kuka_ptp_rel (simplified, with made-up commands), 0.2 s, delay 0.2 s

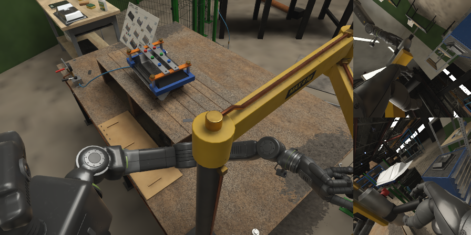R joints 95 32 -79 69 -94 28 -98, 699 -63 565, 26 92 -29, 96 -27 0, 57, tips 15 11 124, 21 82 125, 4 83 125, -12 83 122, -28 84 110. L joints 63 29 -26 69 103 -32 -148, 732 213 562, 97 -4 25, 5 100 0, 62, tips 15 -9 125, 24 -85 126, 7 -85 126, -10 -40 66, -22 -39 60. Torso joints 380. Base. Camera 356 -96 1090, -14 67 -73, 99 15 -5

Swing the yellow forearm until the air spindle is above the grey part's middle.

R: PTP_REL {A1 -0.02, A2 -0.02, A3 0.02, A4 -0.07, A5 0.08, A6 0.00, A7 -0.10}
R: GRIP(56.6)
L: PTP_REL {A1 0.03, A2 -0.03, A3 -0.02, A4 -0.07, A5 0.01, A6 0.00, A7 -0.04}
L: GRIP(61.8)
